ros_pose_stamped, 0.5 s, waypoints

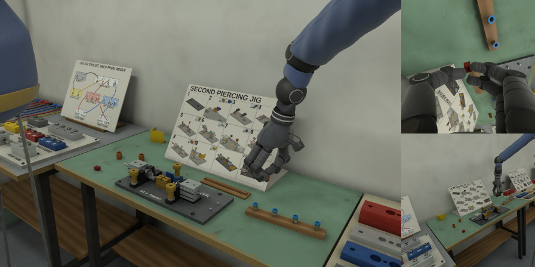R 567 -554 86, 9 18 -98, -76 65 5, 4, tips 0 -16 159, 15 13 161, -15 8 158. Base. Camera -317 -604 521, 91 25 -34, 27 -96 2
pose: {position: {x: 0.5668, y: -0.5544, z: 0.0859}, orientation: {x: -0.412, y: 0.905, z: 0.065, w: 0.079}}
gripper: {position: 0.0037}
thumb: {thumb_x: 0.0000, thumb_y: -0.0157, thumb_z: 0.1587}
index: {index_x: 0.0152, index_y: 0.0134, index_z: 0.1608}
middle: {middle_x: -0.0152, middle_y: 0.0075, middle_z: 0.1584}
base: {forward: 0.0000, left: 0.0000, turn_left: 0.000}

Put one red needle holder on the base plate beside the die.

pose: {position: {x: 0.5432, y: -0.4163, z: 0.0862}, orientation: {x: -0.436, y: 0.894, z: 0.070, w: 0.080}}
gripper: {position: 0.0005}
thumb: {thumb_x: 0.0000, thumb_y: -0.0127, thumb_z: 0.1577}
index: {index_x: 0.0152, index_y: 0.0074, index_z: 0.1578}
middle: {middle_x: -0.0152, middle_y: 0.0070, middle_z: 0.1583}
